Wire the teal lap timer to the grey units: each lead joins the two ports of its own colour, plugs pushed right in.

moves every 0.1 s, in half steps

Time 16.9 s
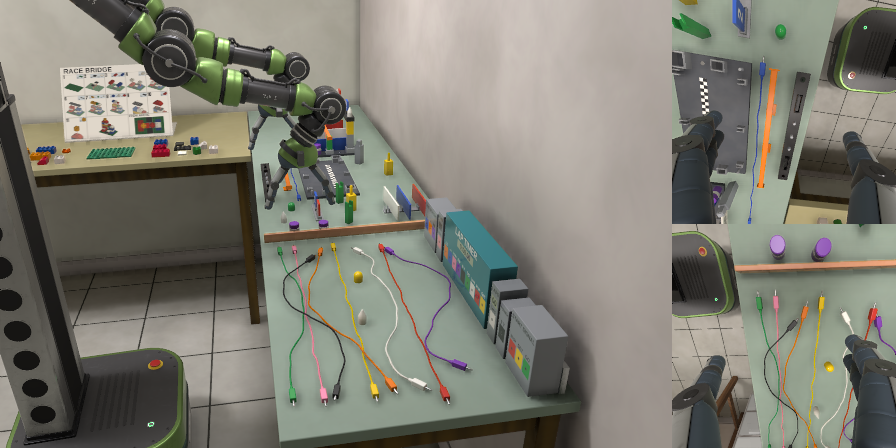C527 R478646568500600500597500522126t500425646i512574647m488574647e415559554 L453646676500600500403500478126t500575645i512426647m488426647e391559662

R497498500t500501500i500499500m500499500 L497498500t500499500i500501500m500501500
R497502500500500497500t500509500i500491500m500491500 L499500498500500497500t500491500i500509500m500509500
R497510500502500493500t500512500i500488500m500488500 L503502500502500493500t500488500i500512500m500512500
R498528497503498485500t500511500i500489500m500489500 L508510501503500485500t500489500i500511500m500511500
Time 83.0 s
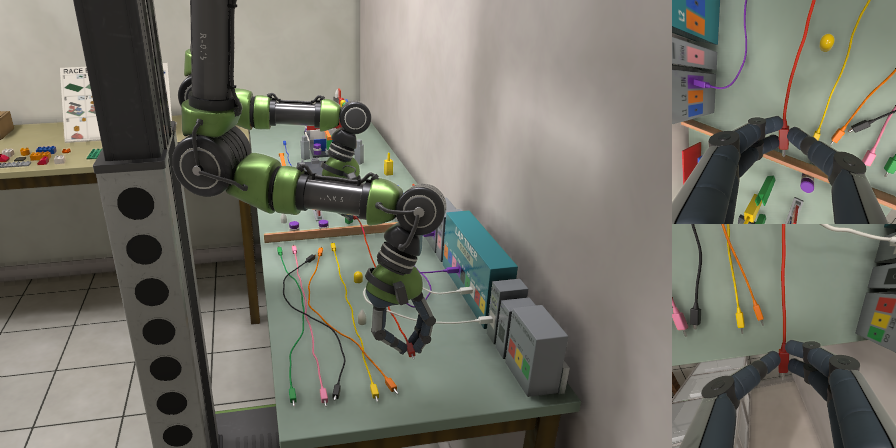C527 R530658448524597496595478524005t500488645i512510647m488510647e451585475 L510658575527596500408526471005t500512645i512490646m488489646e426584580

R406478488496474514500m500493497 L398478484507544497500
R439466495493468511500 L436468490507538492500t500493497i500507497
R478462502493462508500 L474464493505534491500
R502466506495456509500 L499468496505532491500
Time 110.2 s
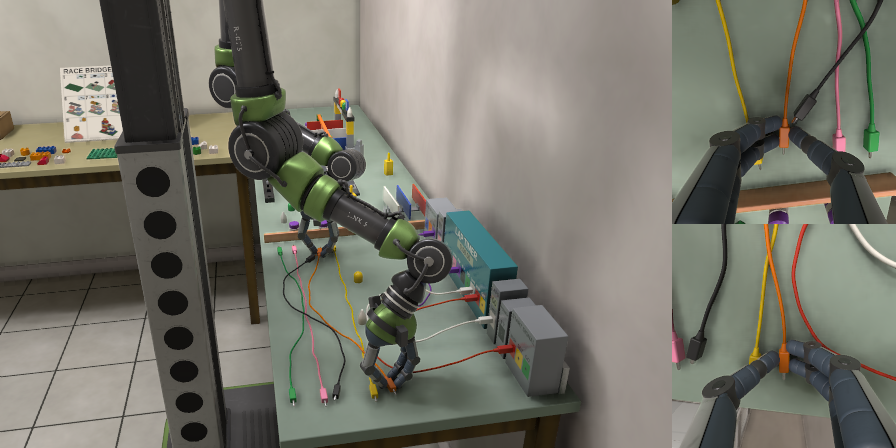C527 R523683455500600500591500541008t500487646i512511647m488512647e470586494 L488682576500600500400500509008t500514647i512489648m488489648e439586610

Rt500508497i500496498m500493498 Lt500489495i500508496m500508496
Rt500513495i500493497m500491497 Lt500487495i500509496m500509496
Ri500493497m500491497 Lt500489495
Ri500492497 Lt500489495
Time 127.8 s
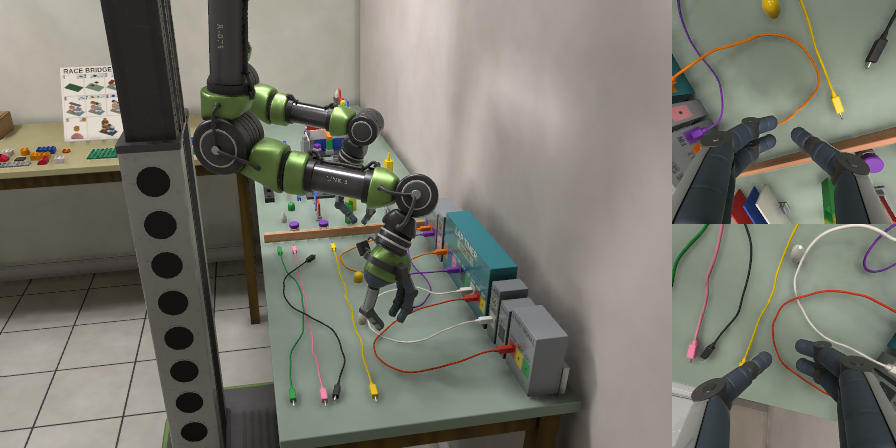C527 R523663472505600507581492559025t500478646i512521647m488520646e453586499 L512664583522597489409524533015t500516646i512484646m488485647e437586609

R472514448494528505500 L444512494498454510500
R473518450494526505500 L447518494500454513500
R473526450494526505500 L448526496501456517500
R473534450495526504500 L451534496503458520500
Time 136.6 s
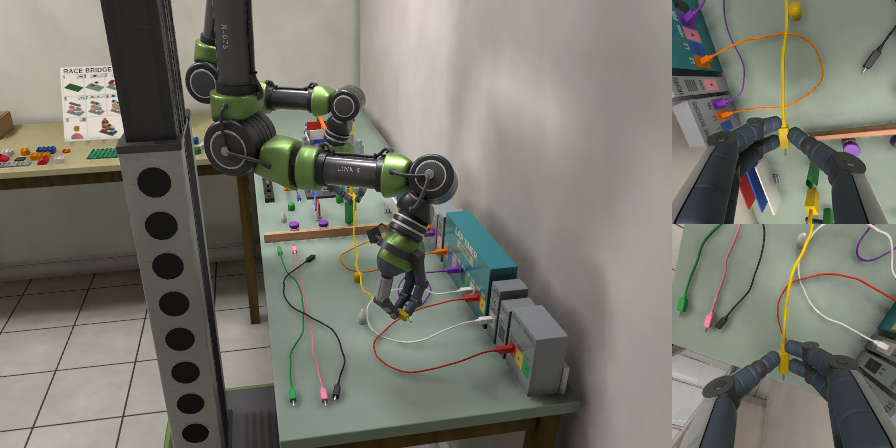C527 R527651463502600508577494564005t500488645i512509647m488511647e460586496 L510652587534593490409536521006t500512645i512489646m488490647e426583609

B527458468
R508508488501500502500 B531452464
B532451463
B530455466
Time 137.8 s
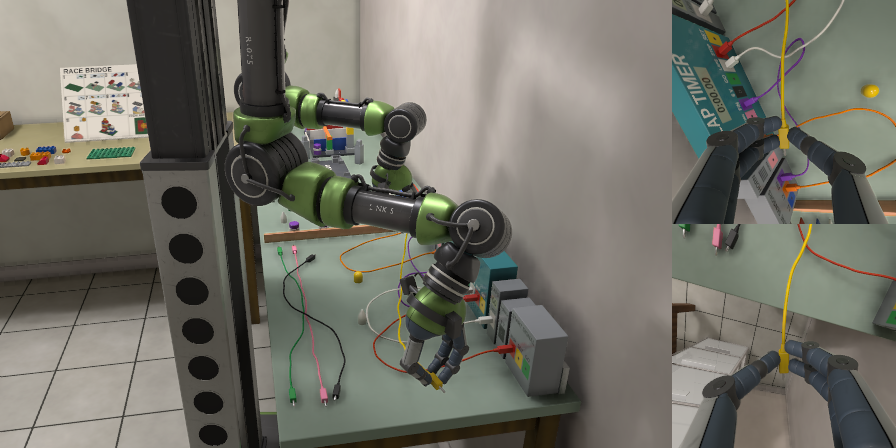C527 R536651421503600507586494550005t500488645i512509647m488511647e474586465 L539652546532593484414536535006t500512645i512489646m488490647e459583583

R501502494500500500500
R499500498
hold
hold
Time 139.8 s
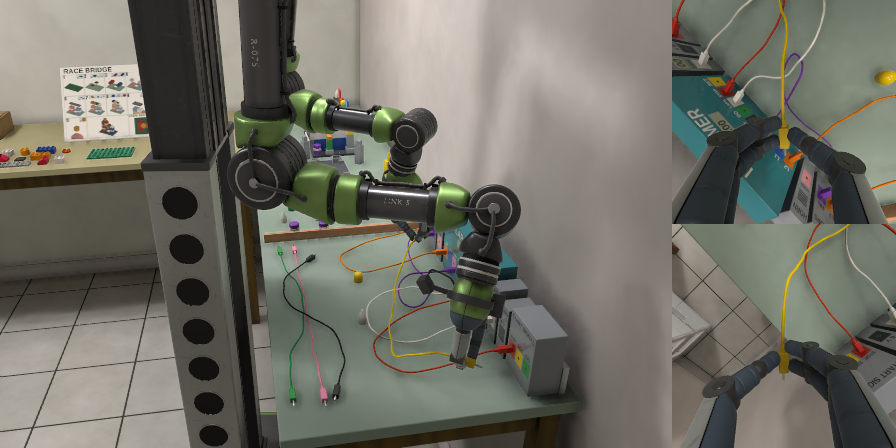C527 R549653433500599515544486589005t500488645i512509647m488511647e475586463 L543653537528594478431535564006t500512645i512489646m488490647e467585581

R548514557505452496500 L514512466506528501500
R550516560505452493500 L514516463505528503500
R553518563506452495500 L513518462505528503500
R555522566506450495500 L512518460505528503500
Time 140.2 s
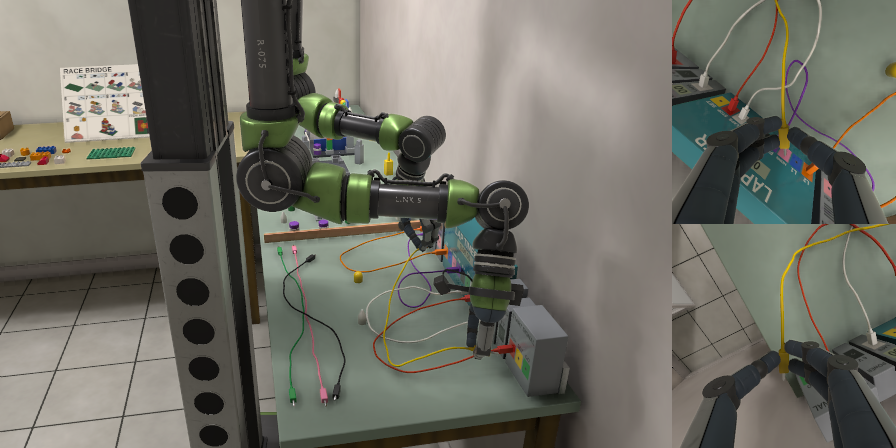C527 R559656444498598517514483598005t500488645i512509647m488511647e478586462 L546656531522595477444532576006t500512645i512489646m488490647e473586578

R554528564506452495500t500508497 L512518460507528502500
R545544556506454495500t500509496i500492497m500492497 L514516466506526501500
R538560544506458495500t500510496i500491497 L512512473504524502500
R524568530505466496500t500511495i500490496m500491496 L507506484503518500500
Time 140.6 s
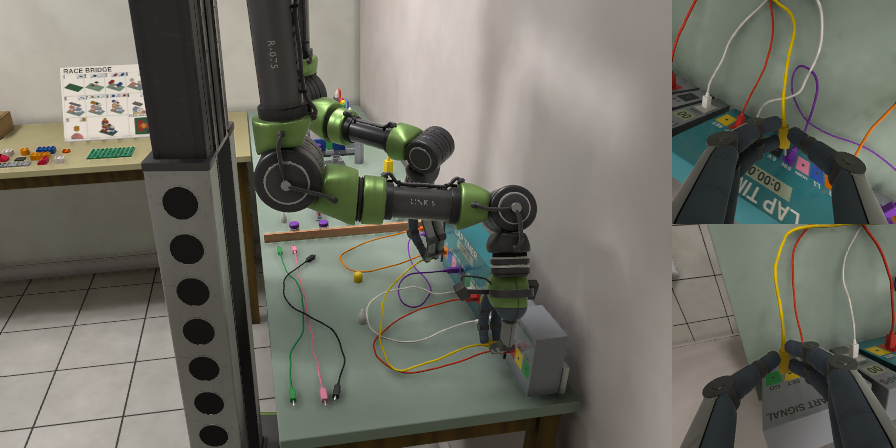C527 R567662454494598519487480597005t500488645i512509647m488511647e483586462 L548659525518596477456528585006t500512645i512489646m488489647e479586575

R512562516502476496500 L504502492502514499500
R503548507500486497500
R500530503500492497500 L500500500500506500500
R500516500t500507497i500493497m500493498
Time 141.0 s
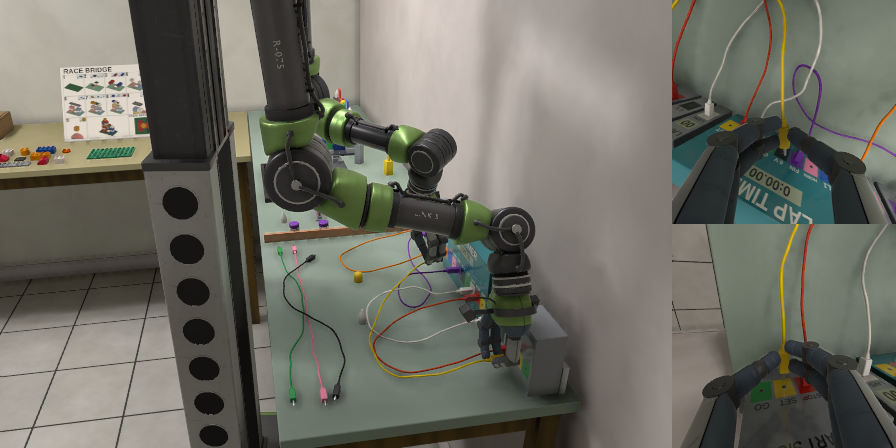C527 R569671456493598520476479595005t500488645i512509647m488511646e486586462 L549659524517596477461528588006t500512645i512489646m488490647e480586574

hold
hold
L498498501
hold
hold
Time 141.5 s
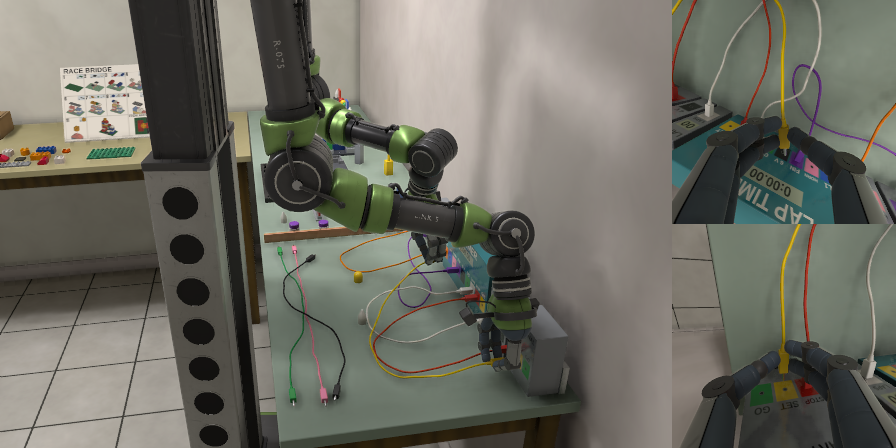C527 R569673455494598520475479595005t500488645i512509647m488511647e486586462 L549659524516596477462528588006t500512645i512489646m488490647e480586574

hold
R502500503
R508498504
R514498504500500503500 L498500501
R517498505
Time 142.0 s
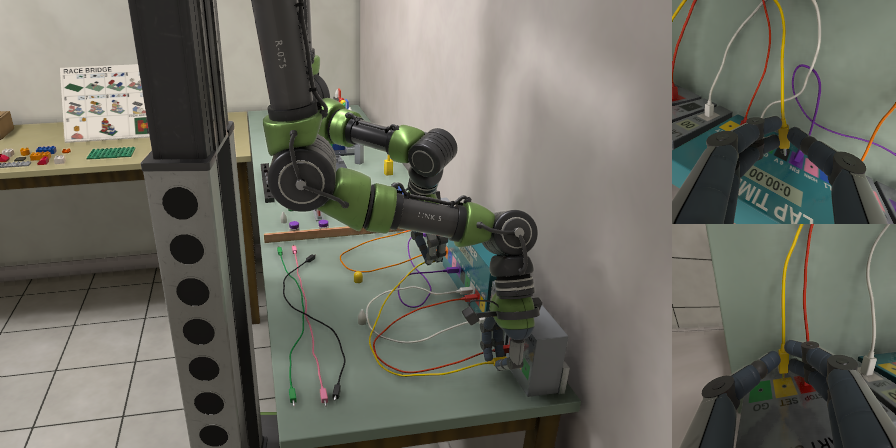C527 R571672456493598520475479595005t500488645i512509647m488511647e488586462 L549659524516596477462528588006t500512645i512489646m488490647e480586574

R517498505
R515498503
R512498503
R510498502
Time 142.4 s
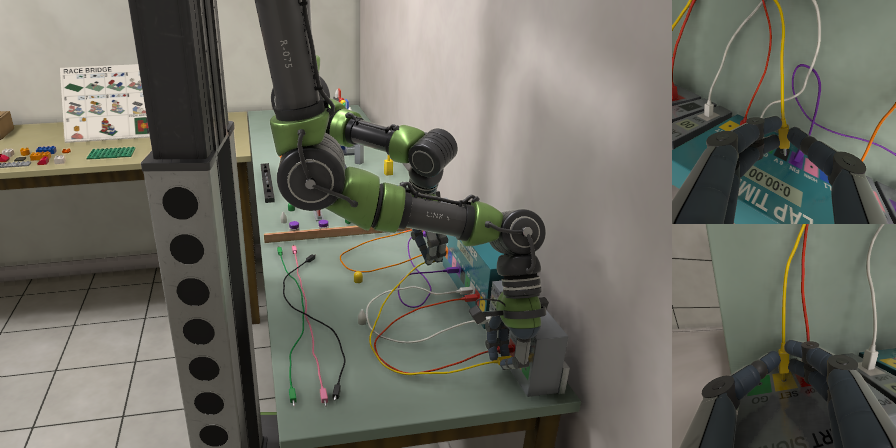C527 R573673456492598520476479595005t500488645i512509647m488511647e491586462 L549659524516596477462528588006t500512645i512489646m488490647e480586574

Rt500509497i500492497m500493497
Rt500510496i500491496m500492496
Rt500511496i500490496m500491496
hold
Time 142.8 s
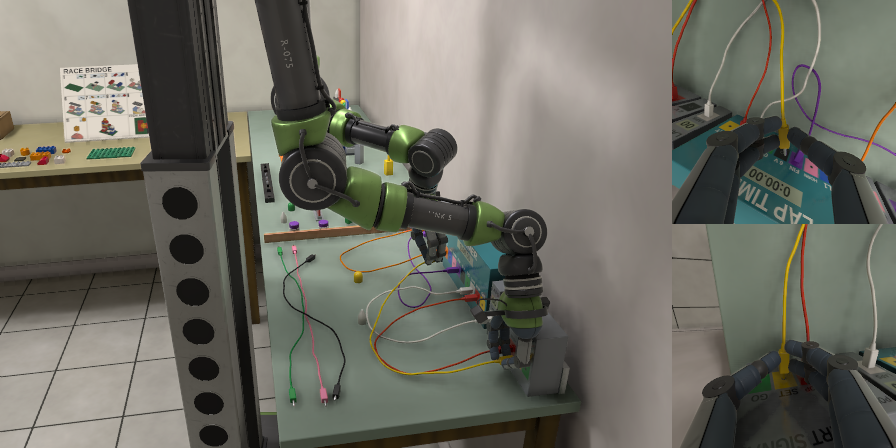C527 R573673456492598520476479595005t500488645i512509647m488511646e492586462 L549659524516596477462528588006t500512645i512489646m488490647e480586574

hold
R507498502t500513495i500488495m500489496
R512496503t500515493i500487494m500488495
R518496503i500486494m500487495
R522496505
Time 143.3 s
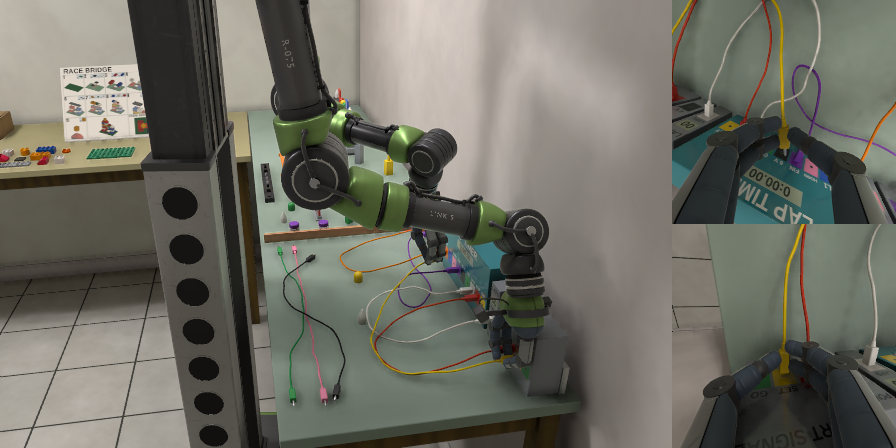C527 R574672457492598520476479595004t500489645i512510647m488511646e493586462 L549659524516596477462528588006t500512645i512489646m488490647e480586574

R527496504
R529494505
R532494505
R527494504
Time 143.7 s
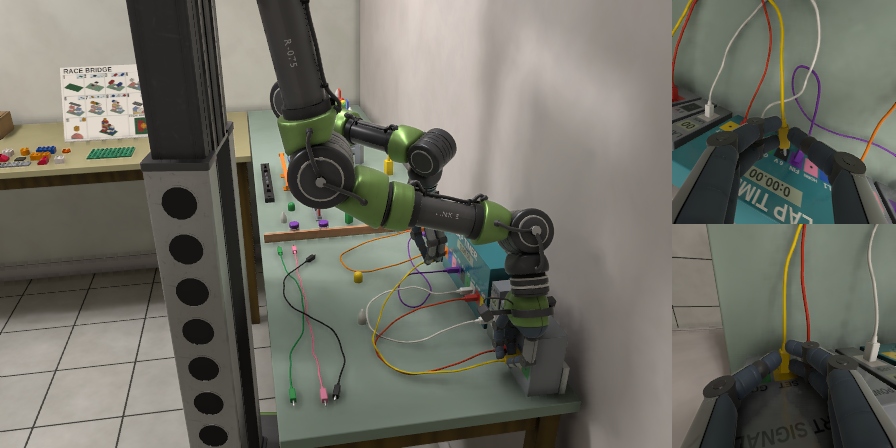C527 R576672457491598520476479595004t500489644i512510647m488511647e495585462 L549659524516596477462528588006t500512645i512489646m488490647e480586574

R527494504
Lt500494498m500507497
R521494504
R517496505
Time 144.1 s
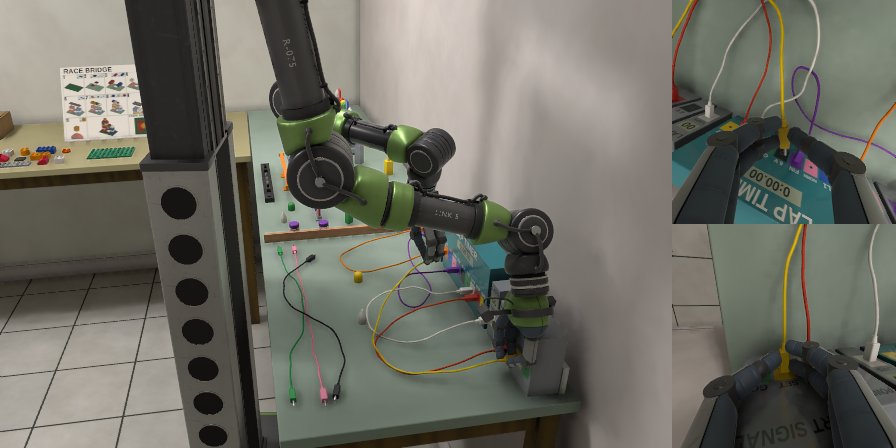C527 R576672457492598520475479595004t500489644i512510647m488511647e495585462 L548659524516596477462528588006t500512645i512489646m488490646e480586574

R510496502
R501498502
R498498501
R496498501
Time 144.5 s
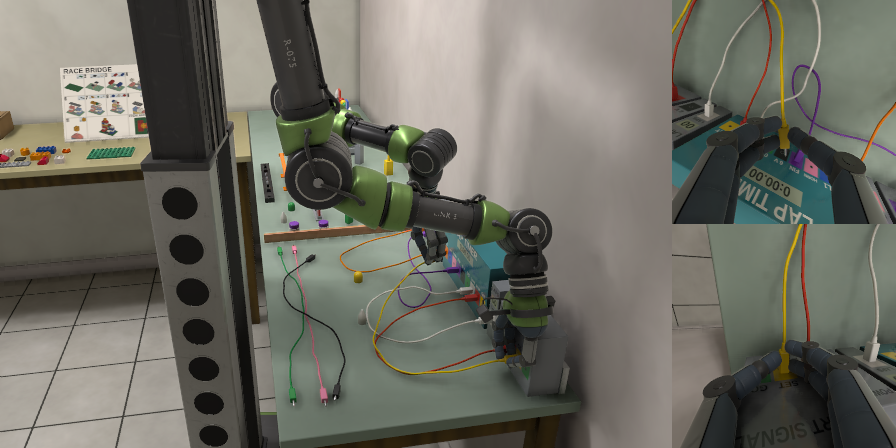C527 R576672457492598520475479595004t500489644i512510647m488511647e494585462 L549659524516596477462528588006t500512645i512489646m488490646e480586574

R496498501
hold
hold
R496494501 L501500494503502500500
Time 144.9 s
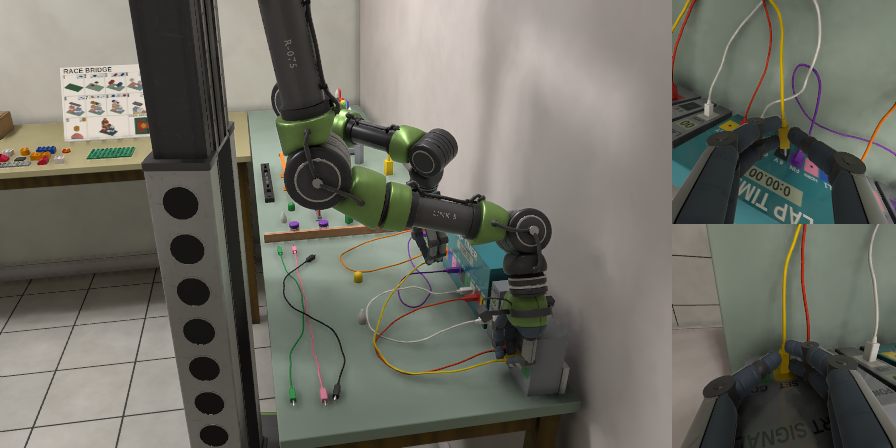C527 R575672457493598520475479595004t500489644i512509647m488511647e494586462 L549659524516596477462528588006t500512645i512489646m488490646e480586574

R497488502t500510496i500491496m500491496 L506502485506506501500
R497476500t500501499i500500498m500499498 L515504468510512502500
R495464497500502500500t500496501i500506500m500504500 L523508448515518506500
R482454474502512499500t500495501i500508501m500505500 L532510431518526506500
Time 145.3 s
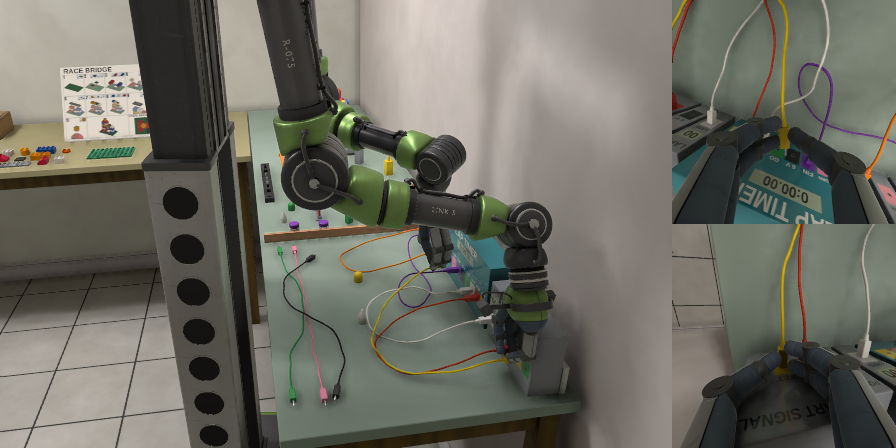C527 R575669457493598520476479595004t500488644i512509646m488510646e492586462 L551660520513597481466523591006t500512645i512489646m488490646e485586570

R465454446502522499500i500507501 L539514418522530508500
R451458419502534499500 L539514415524532511500
R442464405503538498500t500499500i500501500 L537516419526530513500
R438468403503542498500 L532522428527528514500t500492497i500507497
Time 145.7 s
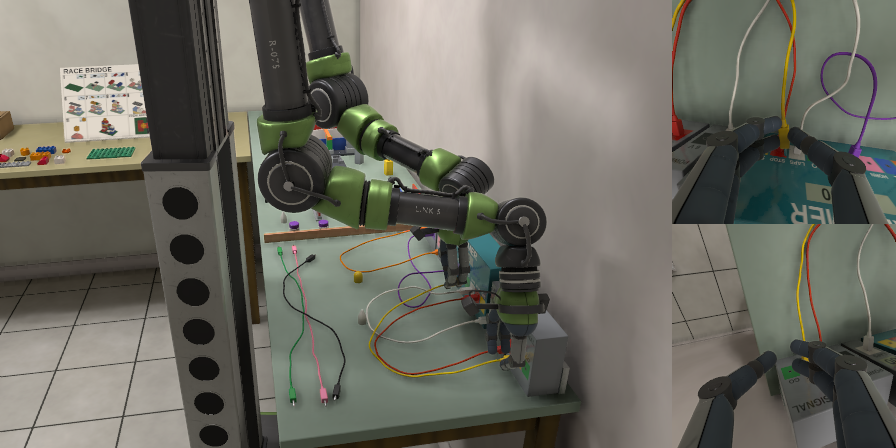C527 R568662444498597522493477597015t500483646i512515647m488516647e485586461 L558663505504600494484507598006t500512645i512489646m488490646e500583553

R439470405503540498500 L526530443526526513500i500508497m500508497
R444472417502536499500 L517538461522524511500t500490496
R452476431500530500500 L510542477517520509500i500509497
R466482451500522500500 L502536490511514507500m500509497
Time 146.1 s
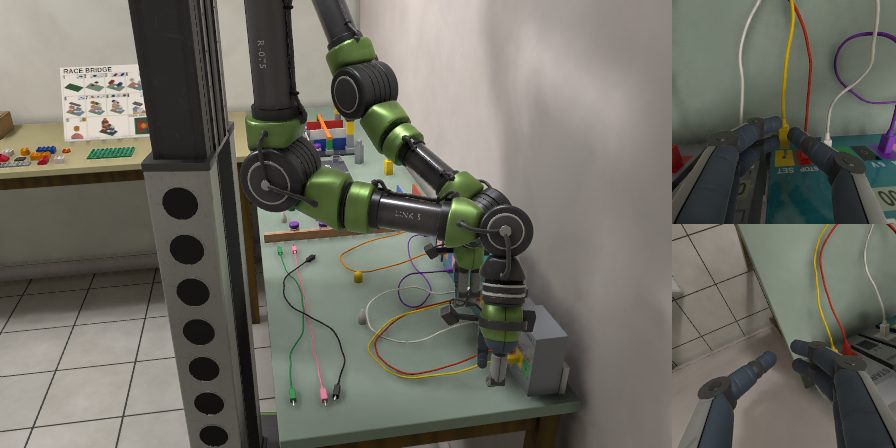C527 R559658430503597524513476596015t500483646i512516647m488516647e479586462 L562670498497600506497494600005t500512645i512489646m488490646e514573535

R478488469500516500500 L499526498t500489496
R488494484 L497514502503504500500
R493496495 Lt500493497i500506497m500506497
Lt500493497m500507497
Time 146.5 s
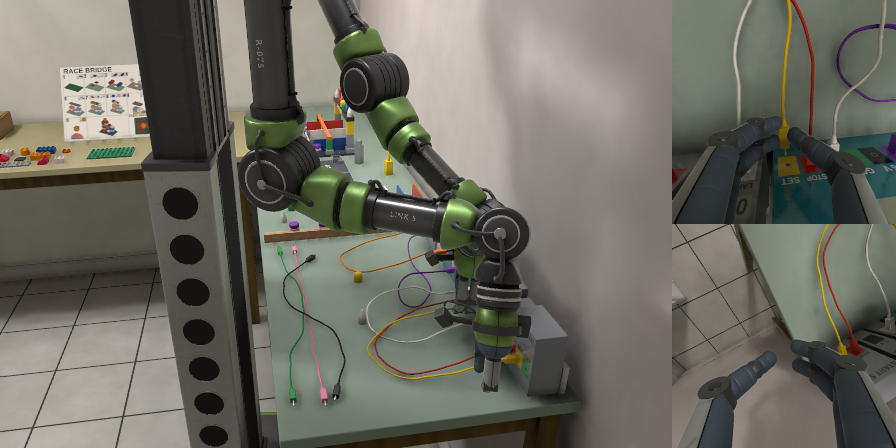C527 R558657427505597524518476595015t500483646i512516647m488516647e479586463 L562672498496600508500492600006t500512645i512489646m488490647e518568529

hold
Lt500492497
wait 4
L498498504
hold
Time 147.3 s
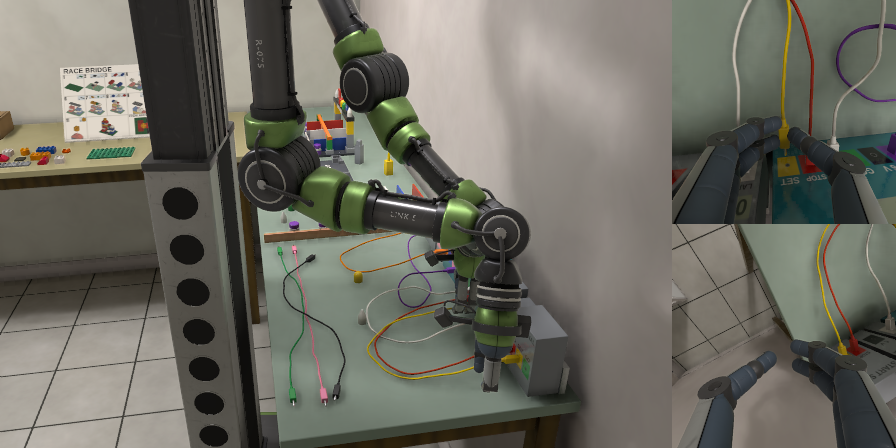C527 R558657427505597524518476595015t500483646i512516647m488516647e479586463 L562672498497600508500492600006t500512645i512489646m488490646e518568529

L498498504
hold
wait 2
L502498503500498500500
L508498504
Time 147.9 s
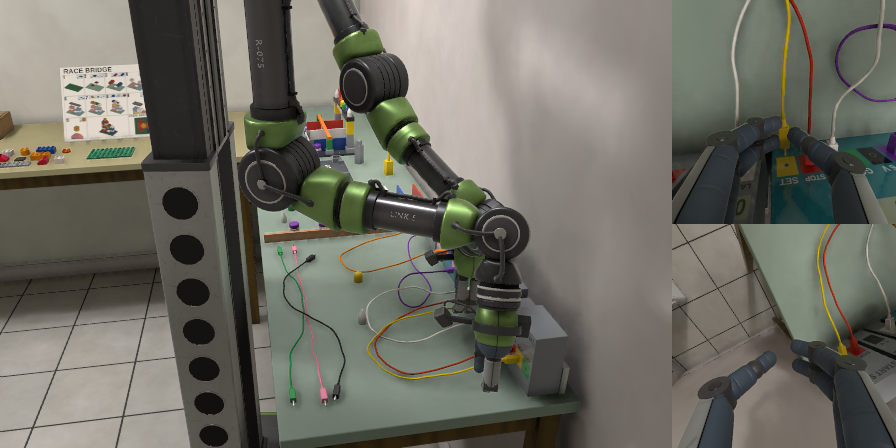C527 R558657427505597524518476595015t500483646i512516647m488516647e479586463 L562672498496600508499492600006t500512645i512489646m488490646e518568530

L514498504500496500500
L518498506498496501500
L519498505498496501500
L517498505
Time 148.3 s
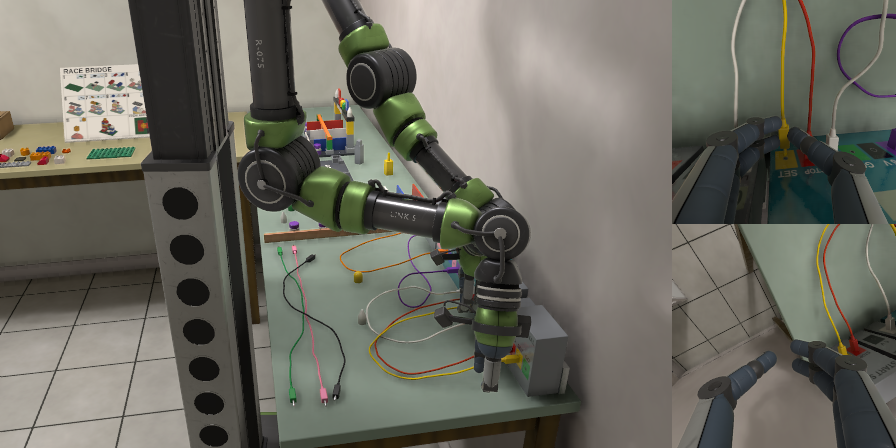C527 R558657427505597524518476595015t500483646i512516647m488516647e479586463 L565672499496600508497492600006t500512645i512489646m488490646e522565528

L514498504
L508496504e538450464
L505496503i500507498e532458469
Lt500491496i500508497m500508497e521470478
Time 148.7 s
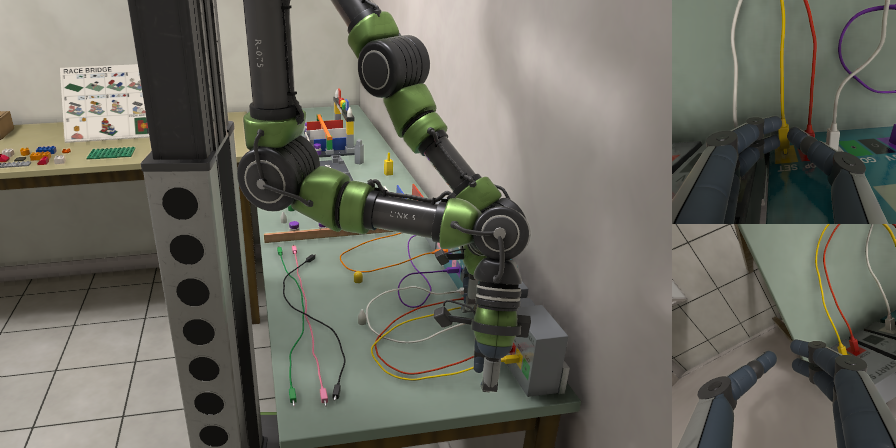C527 R557657427505597524518476595015t500483646i512516647m488516647e479586463 L566672499495600508497492600006t500512645i512489646m488490646e527558523

Lt500489496i500509497m500509497
Lt500489495m500510496
hold
Li500510496
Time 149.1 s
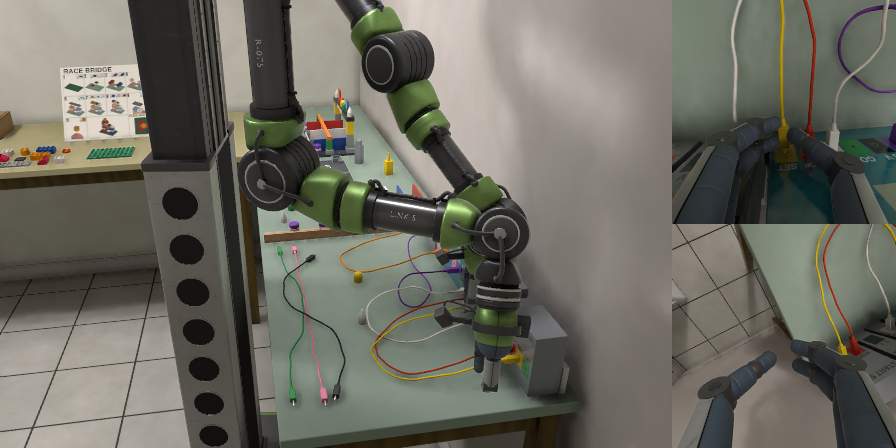C527 R557657427505597524518476595015t500483646i512516647m488516647e479586463 L566672499495600508497492600005t500511645i512489647m488490647e528557522

L504498505t500486494i500513495m500513495
L508498504499500498500t500486493m500513494e489524519
L514496504496500498500t500485493e484536531
L518496506493500498500e480542539
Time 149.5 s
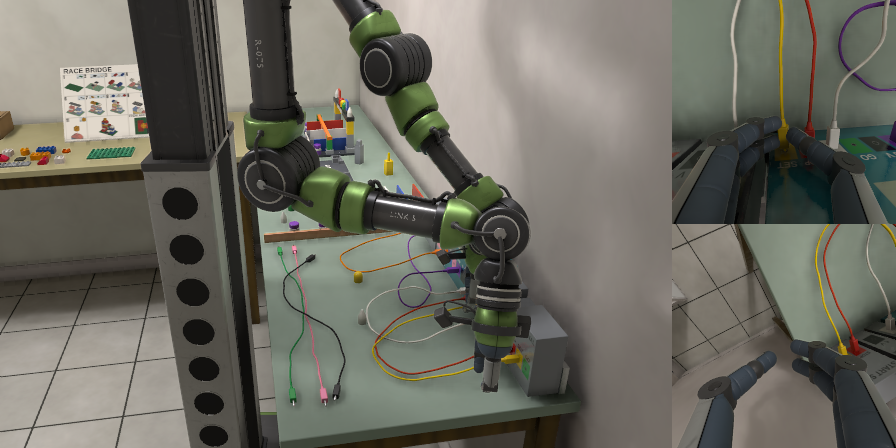C527 R557657426505597524518476595015t500483646i512516647m488516647e479586463 L567672499495600507497492600005t500511644i512489647m488490647e527560524

L522494508493500498500e485532535
L526494510492500496500e491526530
L527494509492500496500e498518522
L525494506e500510516
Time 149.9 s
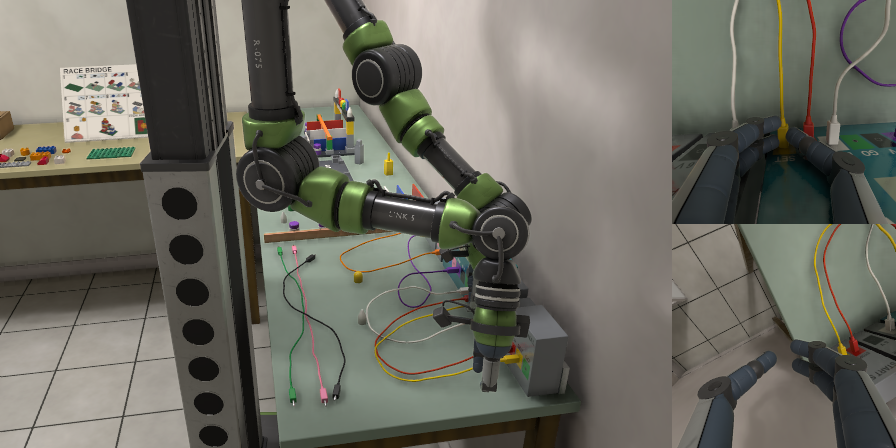C527 R557657426505597524518476595015t500483646i512516647m488516647e479586462 L569672500495600504497496600005t500510644i512488647m488489647e524565529

L525494506e505502509
hold
L522494505
L518496503496498498500
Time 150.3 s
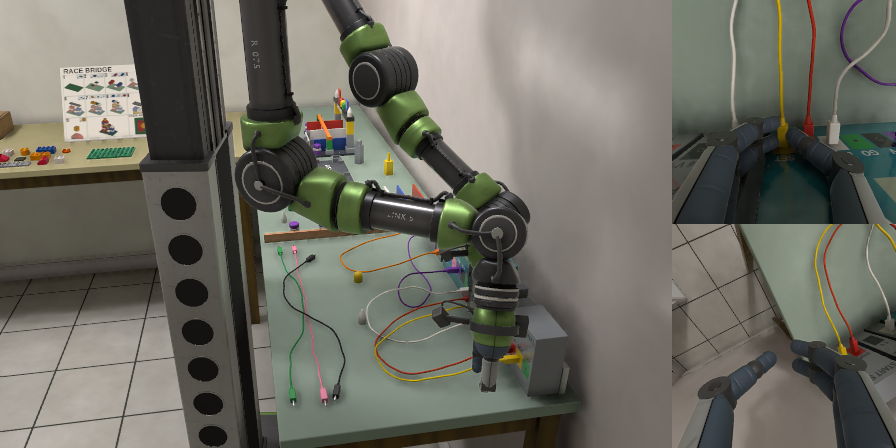C527 R557656426505597524518476595015t500483646i512516647m488516647e479586462 L569672500496600503497497600005t500510644i512488647m488489647e523566530

L511496501
L503496500
L497498500
L493498501
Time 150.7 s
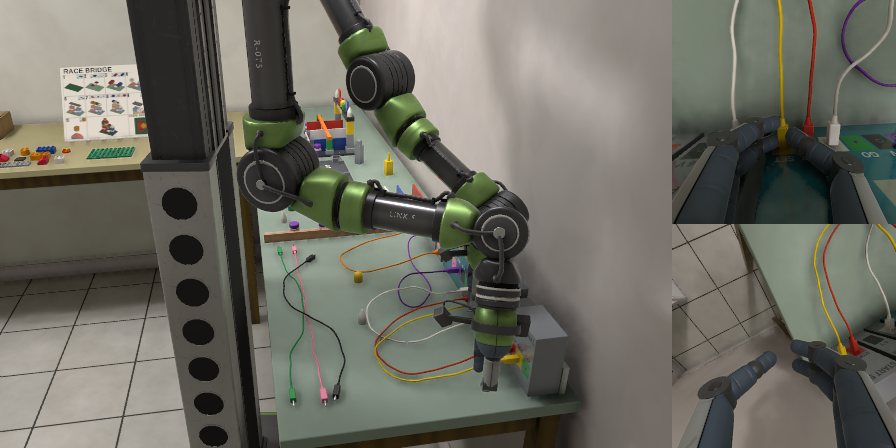C527 R557657427505597524518476595015t500483646i512516647m488516647e479586463 L569672500497600502497498600005t500510644i512488647m488489647e521568532

L493498501
L493498501
R496498501500500500500
Lt500491496i500510496m500511496
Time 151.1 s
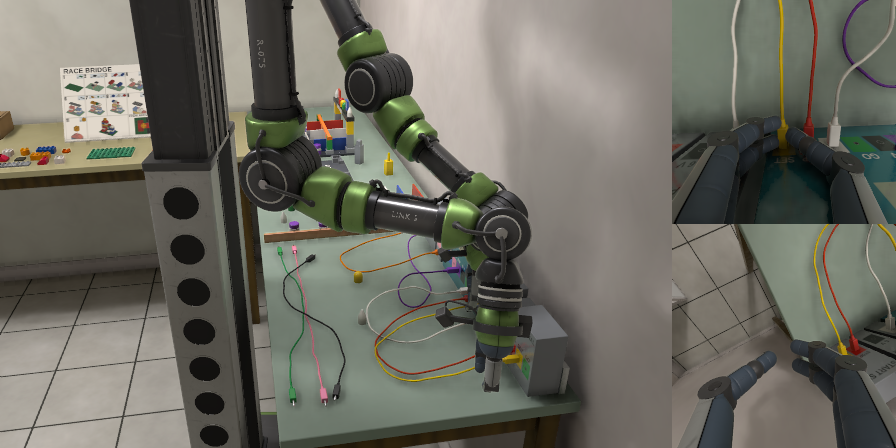C527 R558657427504597524518476595015t500483646i512516647m488516647e479586463 L569672500497600501497498600004t500510644i512489647m488489647e520569533

Lt500490495i500511495m500512495
Lt500488495i500512495m500513495
Rt500496500i500504500m500504500 Lt500487494i500513494
R495498509500504500500t500495500i500505500m500505500 L494492502t500491496i500508496m500509496
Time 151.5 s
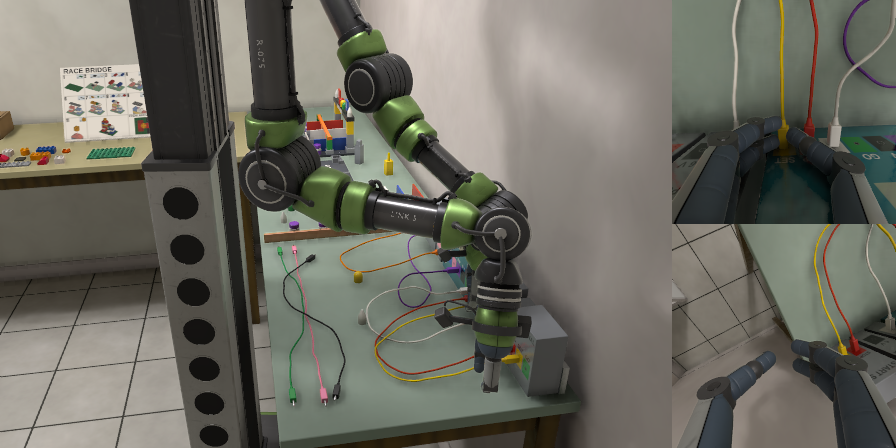C527 R558657427504597524518476595019t500481646i512517647m488517647e479586463 L568672500497600501496499600005t500511644i512489647m488489647e520569533

R491498520498508501500 L494486502t500499499i500501498m500501498
R481500543497516502500 L494472505t500505501i500496500m500496500
R472502564495526504500 L492458512500498500500t500506502i500495501m500496500
R465502584497534505500 L473458542498488497500t500506501i500495501
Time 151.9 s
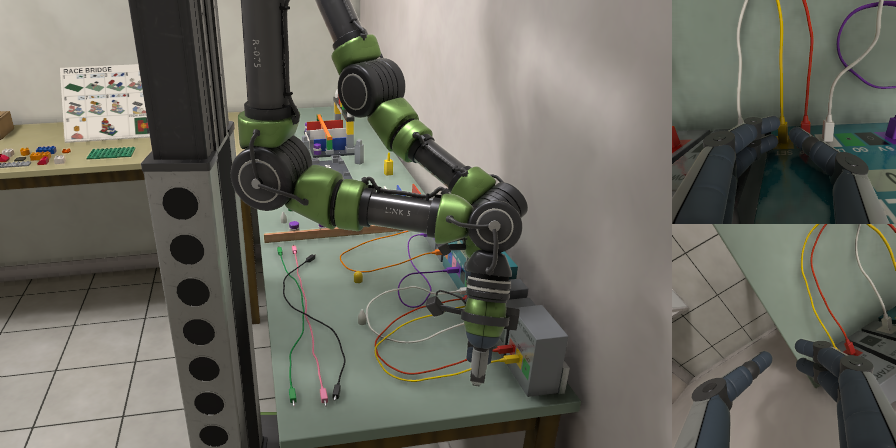C527 R554657433505597522528478593025t500478646i512520647m488520647e475586463 L568668500497600501496499600013t500515645i512486646m488486647e517572536

R461502598497540505500 L452466577493476495500t500502500
R458504605495542507500 L435478601486470488500
R455504607495544507500 L428482609479466483500
R455504607495544507500 L425484614478466482500
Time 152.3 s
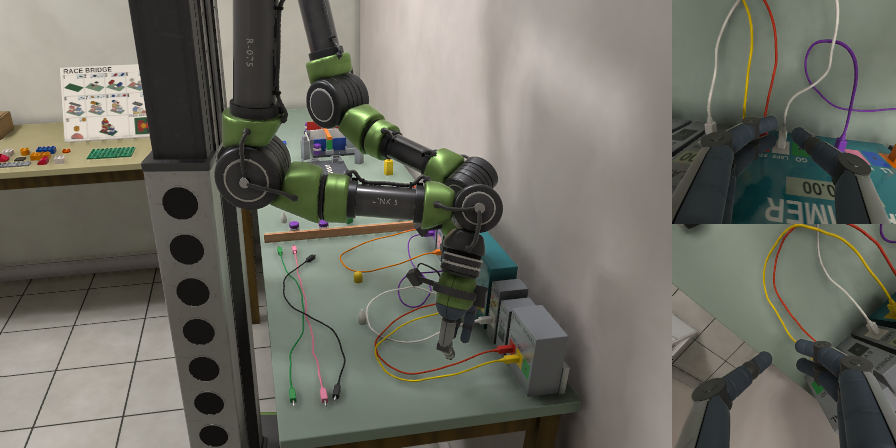C527 R548658450507598517550482585025t500478646i512520647m488521647e469586463 L558664515504600493480508598015t500517645i512485646m488485647e501583555

R455504607498544504500 L421484619482464484500
R457504603500544497500 L420484621487462487500
R458506601502542490500 L418486622490460490500
R456506599504542486500 L420486621493460495500
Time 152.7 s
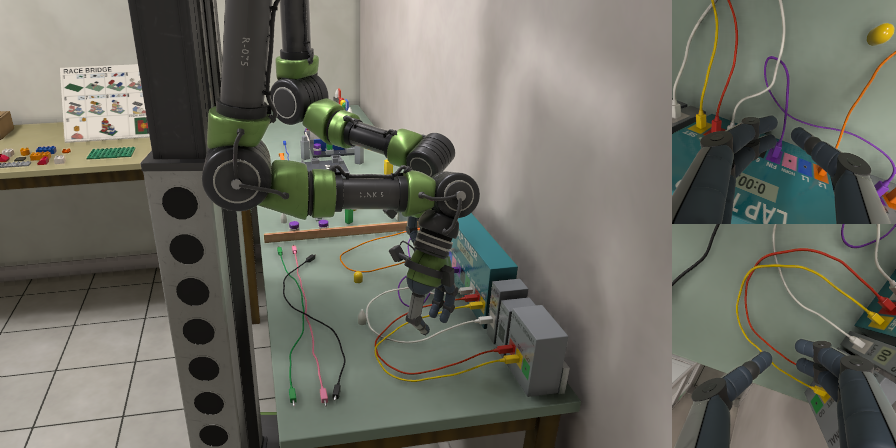C527 R541659467513598514569481570025t500478646i512520647m488521647e463585459 L545661535514598487460517590015t500517645i512484646m488485647e479586574

R455506600510542487500 L421486622496462498500
R456504602511544491500 L429484623500462500500
R456504605513544494500 L438484627504462502500
R457504606512544503500 L454484632507464502500
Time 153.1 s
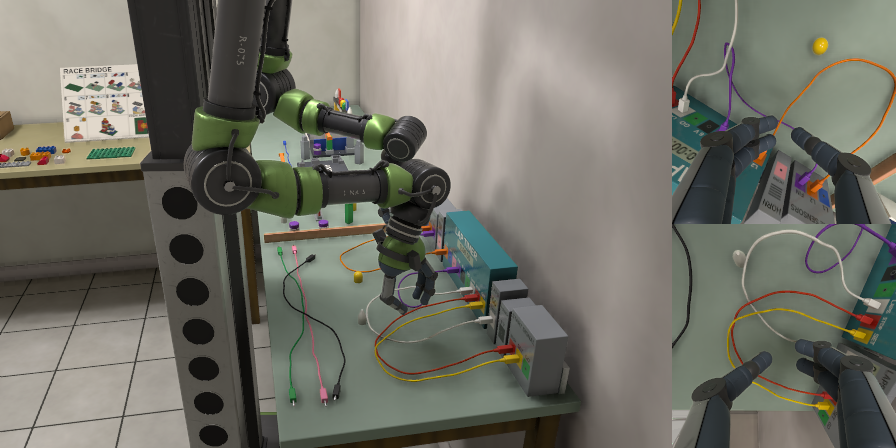C527 R534660484522597514583474550025t500478646i512520647m488521647e459583453 L534659555516598490442518579015t500517645i512484646m488485647e461583583

R458506605512542506500 L468484636509466505500
R460506604510542512500 L479484637509466508500
R462506602508542517500 L486484639510466510500
R463504601503542520500 L487484641509466511500
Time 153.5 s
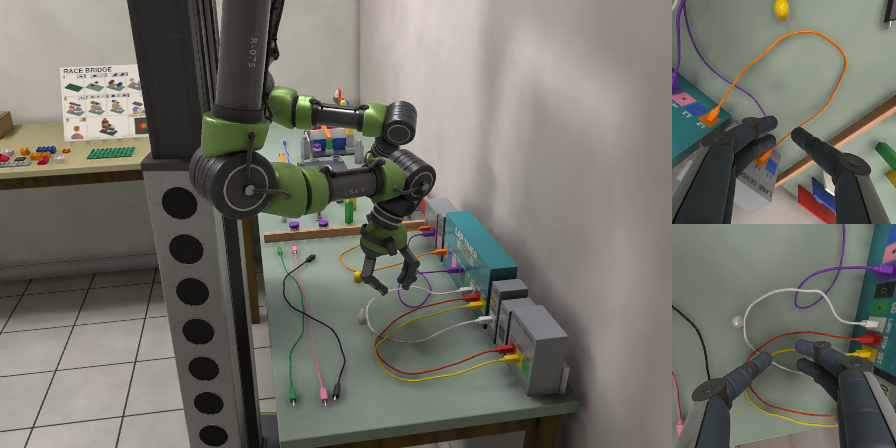C527 R527661500519597513594478528025t500478646i512520647m488521647e463584450 L530656578513599497427512567015t500517645i512484646m488485647e452581576

R463504598500540523500 L488486642508468514500
R467504593496538524500 L487486641507468512500
R470502588492534525500 L489486637506470513500
R476502576490528523500 L489486621503472513500
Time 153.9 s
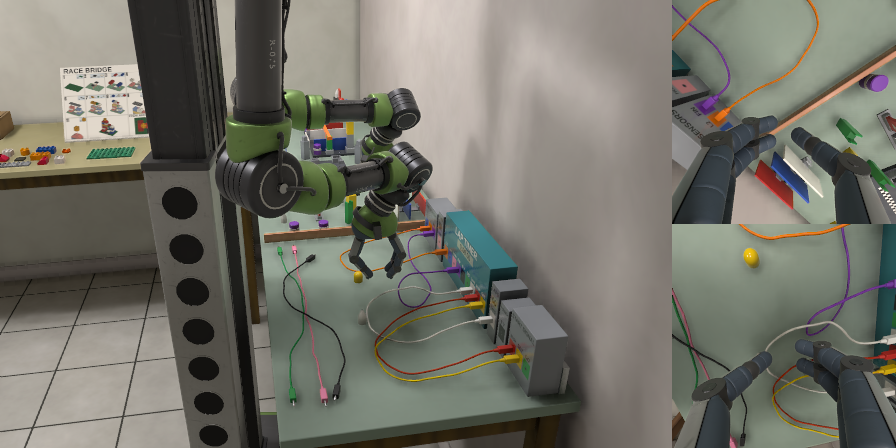C527 R521661515508599506599491508025t500478646i512520647m488521647e472586454 L527654601506600501415505553015t500517645i512484646m488485647e457583565

R481500559489522519500 L493488603501478514500
R486500540491516515500 L496490575498484514500
R490500526495512509500 L498494548498490510500
L498496527499494506500
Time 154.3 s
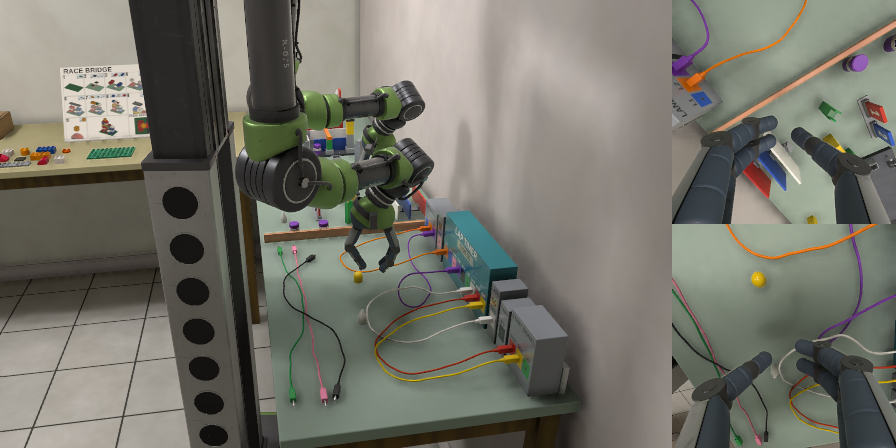C527 R519662521501600500600499499025t500478646i512520647m488521647e478586459 L527653612500600500411500545015t500517645i512484646m488485647e467585564

R497500505
hold
hold
L499498498
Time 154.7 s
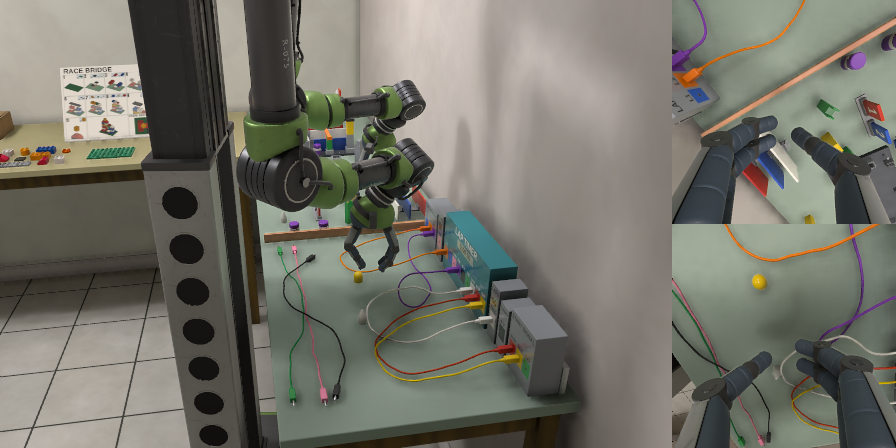C527 R518662522500600500600500498025t500478646i512520647m488521647e479586460 L526652614499600500410499544015t500517645i512484646m488485647e468585564

hold
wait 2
R499500498 L499500496
hold
L499500496
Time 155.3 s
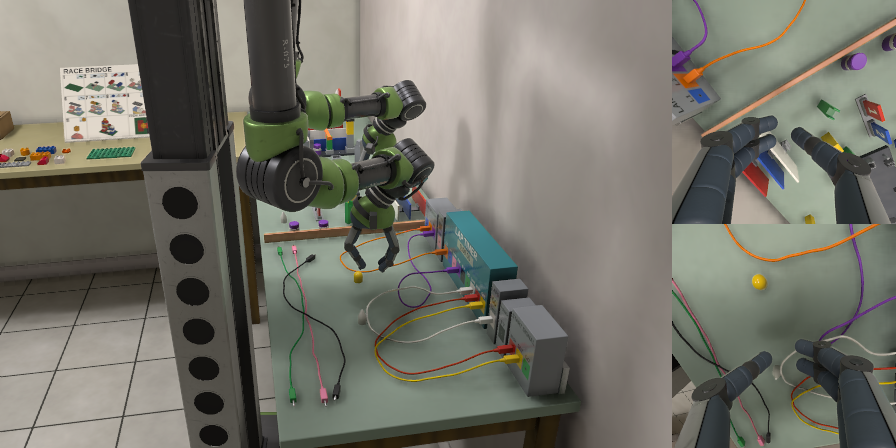C527 R518662522500600500600500498025t500478646i512520647m488521647e479586460 L527652613499600500410499544015t500517645i512484646m488485647e468585564

R499500498
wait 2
B500502500
B498506501
B496514503
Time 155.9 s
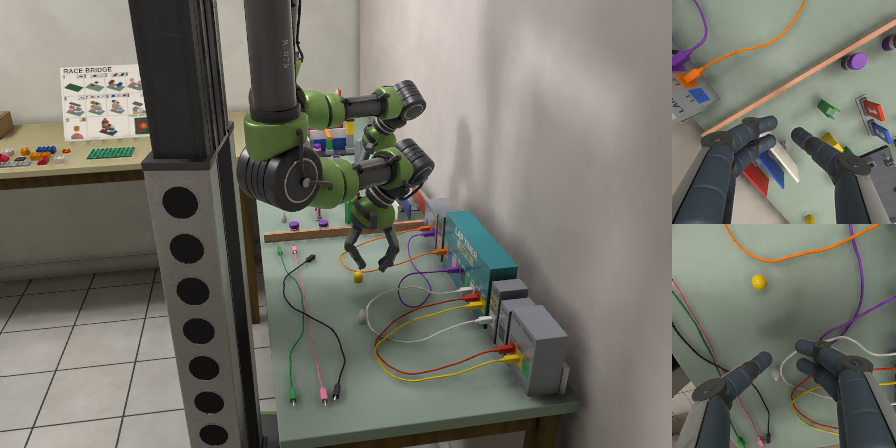C527 R518662522500600500600500498025t500478646i512520647m488521647e479586461 L527652613499600500410499544015t500517645i512484646m488485647e468585565

B494521505
B492529506
B489536507
B488543508
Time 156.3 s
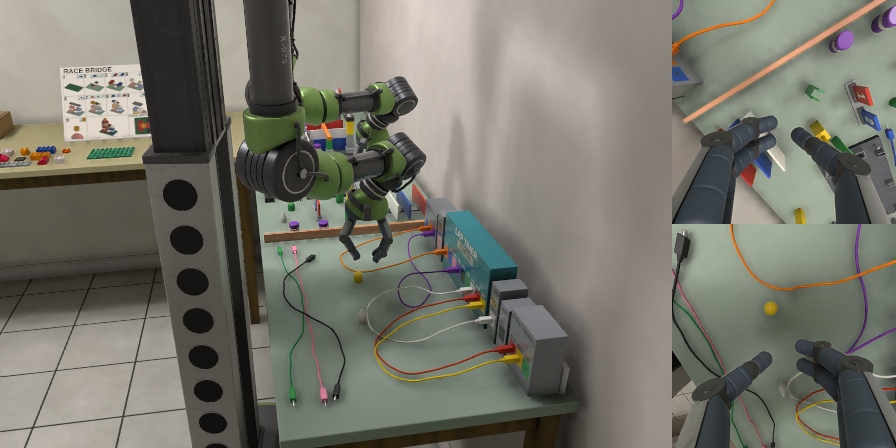C527 R516662532500600501600500499025t500478646i512520647m488521647e477586472 L523652623499600500410499543015t500517645i512484646m488485647e464585577

B486548509
B485552510
B483557512
B482561513
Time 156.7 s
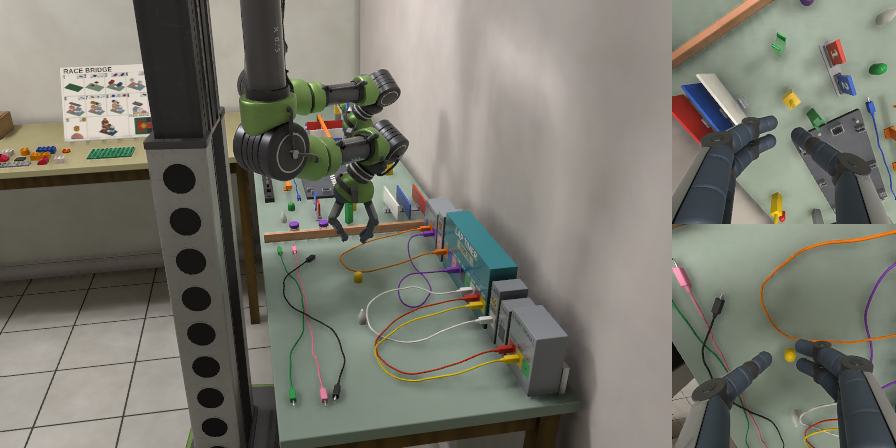C527 R508662558500600500600500502025t500478646i512520647m488521647e472586494 L512652649499600500408499540015t500517645i512484646m488485647e456585598

B481564513
B481566513
B480567513
B480568514
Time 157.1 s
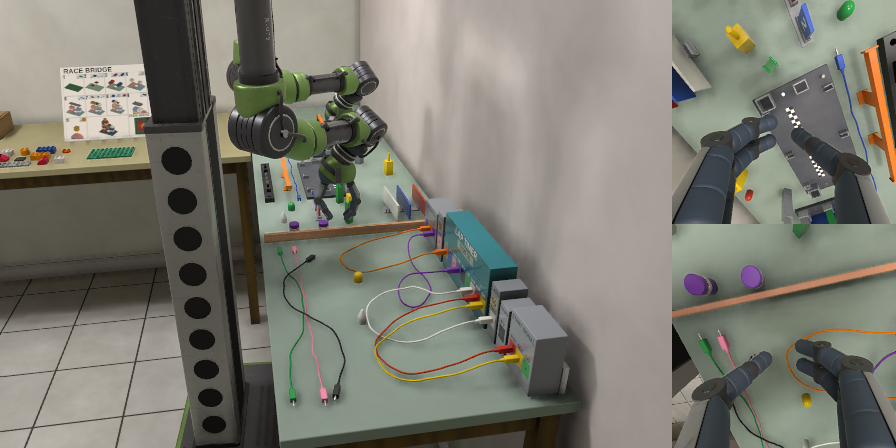C527 R499662587500600500600500506025t500478646i512520647m488521647e465586522 L499652679499600500407499536015t500517645i512484646m488485647e445585625

B480568514
B480567513
B481564513
B482562512
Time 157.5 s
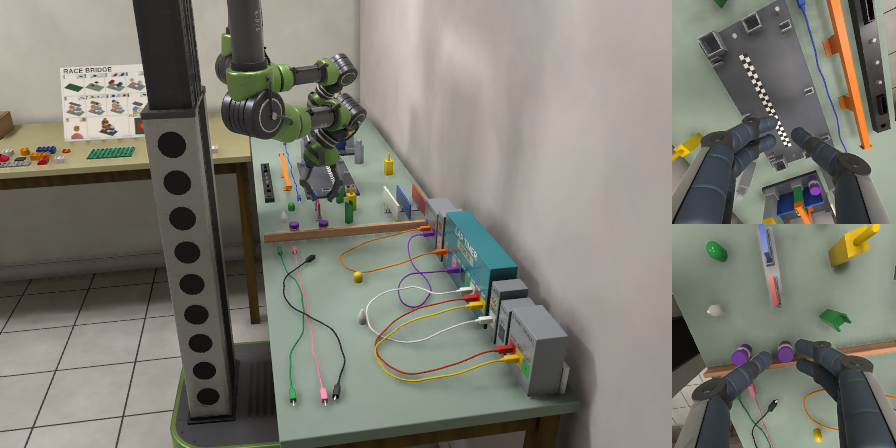C527 R489662613500600500600500510025t500478646i512520647m488521647e456586550 L487653705499600500406499533015t500517645i512484646m488485647e433585653

B483558512
B484554511
B486549510
B488544508
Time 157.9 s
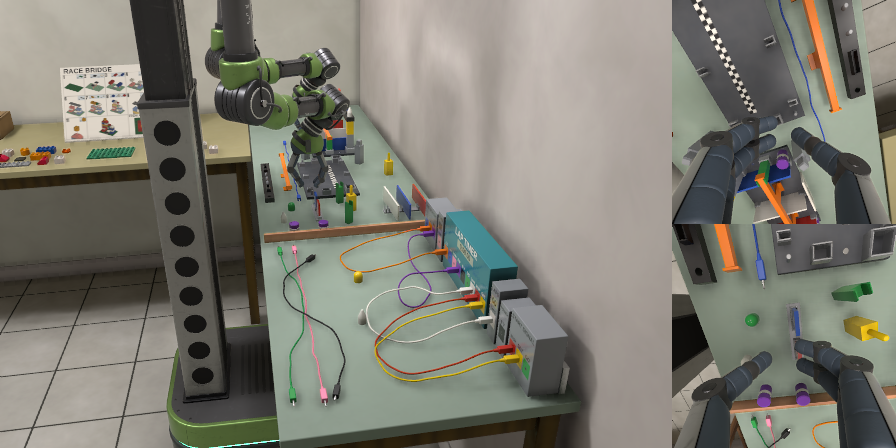C527 R478662641500600500599500513025t500478646i512520647m488521647e449586573 L472653732499600500404499529015t500517645i512484646m488485647e422585675

B489537507
B491530506
B493523505
B495516504
